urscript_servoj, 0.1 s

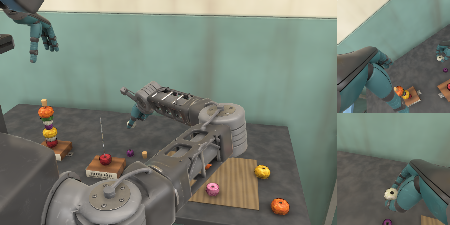R joints 93 32 -101 80 75 -38 71, 702 -53 118, 3 50 -87, 100 -4 1, 16, tips 16 24 124, 15 67 125, 6 44 67, -10 41 60. L joints 115 39 -75 95 81 -98 54, 545 148 414, 0 0 -100, -100 0 0, 96, tips 15 12 123, 21 -106 124, 4 -106 125, -13 -107 122. Torso joints 246. Base. Camera -303 -411 681, 88 19 -44, 21 -98 -1
servoj([1.6297, 0.5531, -1.7590, 1.3886, 1.3013, -0.6616, 1.2347]) # right
rq_move(212) # right
set_thumb([0.016, 0.024, 0.124]) # right
set_index([0.015, 0.067, 0.125]) # right
set_middle([0.006, 0.044, 0.067]) # right
set_ring([-0.010, 0.041, 0.060]) # right
servoj([2.0043, 0.6764, -1.3120, 1.6519, 1.4153, -1.7060, 0.9440]) # left
rq_move(0) # left
set_thumb([0.015, 0.012, 0.123]) # left
set_index([0.021, -0.106, 0.124]) # left
set_middle([0.004, -0.106, 0.125]) # left
set_ring([-0.013, -0.107, 0.122]) # left
set_torso([0.246])
set_base([0.000, 0.000, 0.0000])

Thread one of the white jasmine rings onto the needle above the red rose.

servoj([1.6748, 0.6428, -1.7320, 1.5272, 1.3397, -0.7119, 1.1957]) # right
rq_move(252) # right
set_thumb([0.016, 0.031, 0.123]) # right
set_index([0.016, 0.060, 0.124]) # right
set_middle([0.006, 0.044, 0.066]) # right
set_ring([-0.010, 0.042, 0.058]) # right
servoj([2.0048, 0.6757, -1.3122, 1.6515, 1.4153, -1.7069, 0.9440]) # left
